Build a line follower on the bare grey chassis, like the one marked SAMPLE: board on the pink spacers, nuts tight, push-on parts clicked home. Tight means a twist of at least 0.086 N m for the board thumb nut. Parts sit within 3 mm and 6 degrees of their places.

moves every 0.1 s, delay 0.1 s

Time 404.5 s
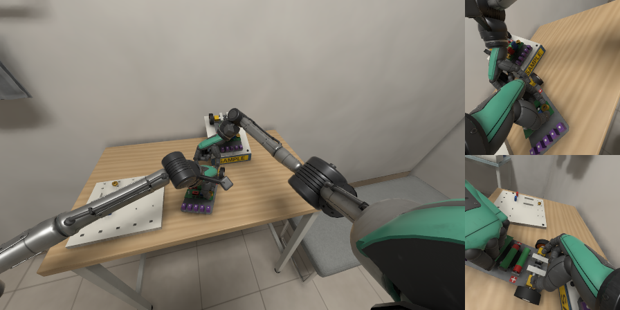C539 R479607373496594467401500512037t516511624i515582626m506543575r490540566l479539559e550568320 L485608342501600500470500405006t515467624i516435625m507456565r490458558l478459553e411564265 E476534

Ri499501499 L500498502501448501500t501490497i501510497m500500503r500500503l500501502e536505517
L500499501500468501500t501487496i502513496m500500497r500500497l500500497
L499499502500493501500l501500497
L499500502500522501500m500500497r500500497l501499498
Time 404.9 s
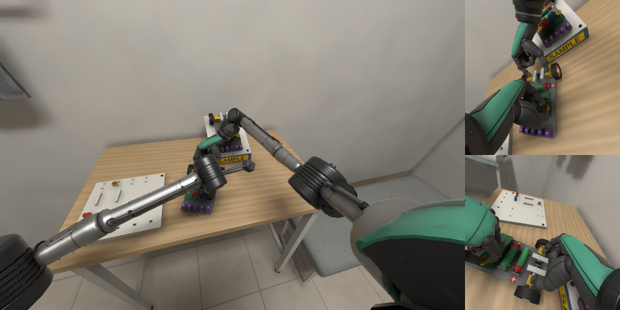C539 R479607373496594467401500512037t516512624i515583625m506543575r490540566l479539559e550568319 L485607342501600501535500406003t515465623i516437625m506456570r490459563l479461557e422566270 E476534

Ri501499501 L499500501500544501500m500500497r500500497l501499498e468491488
Rt496501500 L499500501500554500500i501510497m500500497l500500498
L499500501501555499500m500500497r499499497l500500498
L500499501501551499500e481485494
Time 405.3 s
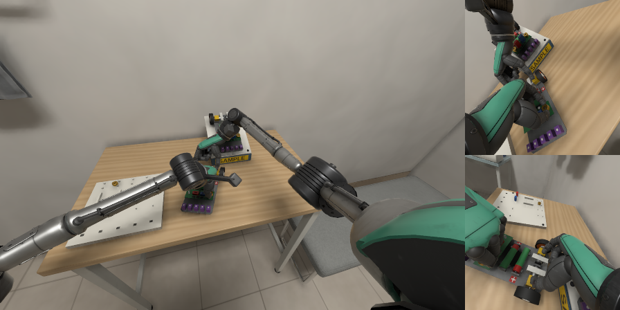C539 R479607373496594467401500512037t516511624i515583626m506543575r490540566l479539559e550568319 L485608342500600500475500403003t516465623i516438625m506456566r491460559l479460554e413563266 E476534

L500499501501547499500t501490497m500500498l500500499
L500499502500534499500t501496499i501505499m500500499r501500500e497488503
Lt500501500i501500500m500500501r501501501l500500501
L500500501500491499500t500501500i500499500e499504498
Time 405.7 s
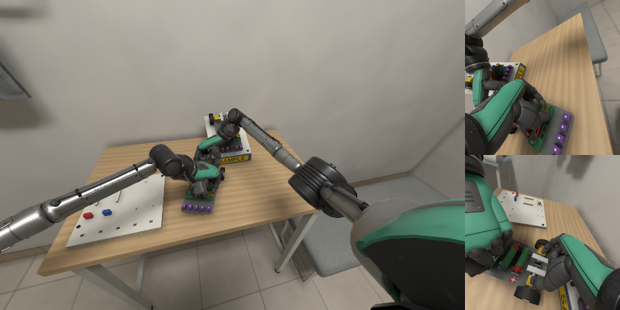C539 R479607373496594467401500512037t516511624i515583626m506543575r490540566l479539559e550568319 L485608342500600501428500430003t516465623i515438625m506456564r490459558l479460552e408558266 E476534

Rt496502500 L500501501500469500500
L500501501499456500500
Ri499499499 L500500501500448500500
L500500501500444500500t500499500i500502500m500500508r499500507l500501506
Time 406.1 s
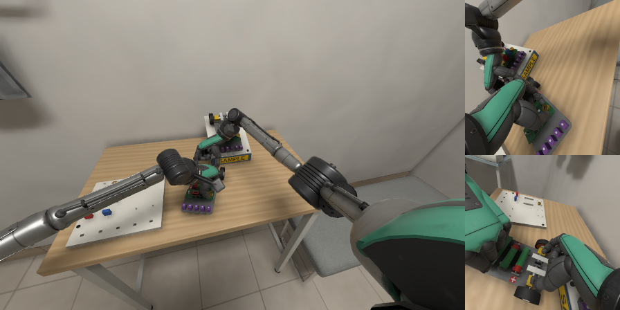C539 R479607373496594467401500512037t516511624i515583626m506543575r490540566l479539559e550568319 L485607342501600500464500407006t516467623i515436625m506456565r491460559l478460553e409560265 E476534

Rt496503499 L501499502501443501500t500494498i501507498m500500506r499499505l501501504
L501499502501452501500t501489497i502512497m500500501r499499501l500500501
Ri500501501 L500499502501473501500t501489497r500500497l501499497
L499500501500499501500t502489497m500500497r500500497
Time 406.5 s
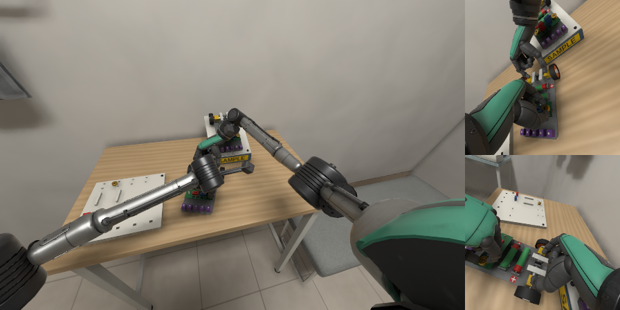C539 R479607373496594467401500512037t516511624i515582625m506543575r490540566l479539559e550568319 L485607342501600501534501406003t515465623i516438625m507456570r490459562l479461557e421565270 E476534

Ri501500501 L499501501500527501500t502488497i501511497m500500497r500500497l501499498e479492493
Rt496502500 L499501501500547500500m500500497l500500498
Rt496502501i501501500 L499501501500554500500m500500497r500499497l500500498
Rt496503501 L499501501500554500500m500500497l500500498
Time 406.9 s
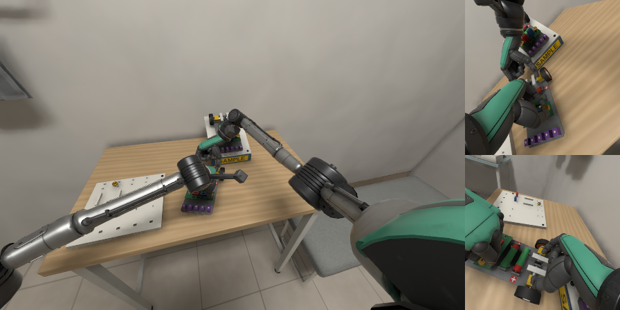C539 R479607373495594467401499512037t516511624i515582626m506543575r490540566l479539559e551568319 L485608342500600501491501400002t516464624i515438625m507456566r490460559l479460554e415563268 E476534

Ri500501500 L499501502500551499500e483485496
L499501502500546499500t501491497i502510497m500499499r500499499
L499501502500530499500t500497499i500504499m500500501r499500500e497491502
L500501501500513499500t500501500i500499500r500500501l500500501
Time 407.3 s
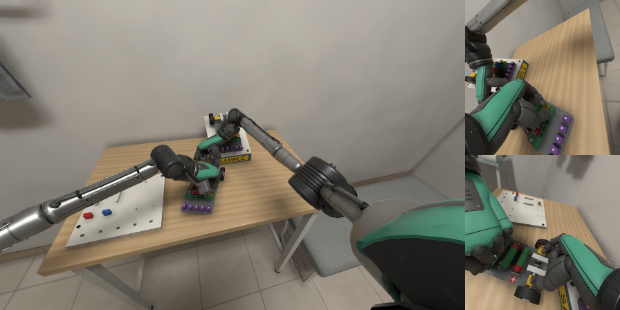C539 R479607373496594467401500512037t516511624i516582626m506543575r490540566l479539559e550568319 L485607342500600501430500429002t516464624i516438625m507456564r490458557l479460552e408558266 E476534

Ri499501500 Li500498500
Lt500501500i500498500
Lt500502500i500498500
hold
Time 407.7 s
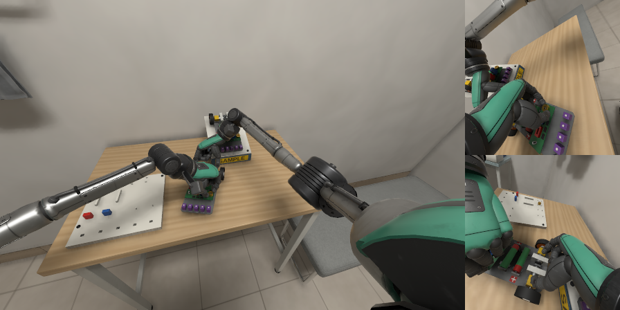C539 R479607373496594467401500512037t516512625i515583626m506543575r490540566l479539559e550568320 L485607342500600501426501433005t516466624i515435625m507456565r490459558l478460553e408557266 E476534

Li499500500
Rt496502500 Lt500503500i500501500m500500502r500500502l500500502
Lt500504500m500500505r500500503l500501504
Ri499500499 Lm500500504r500500504
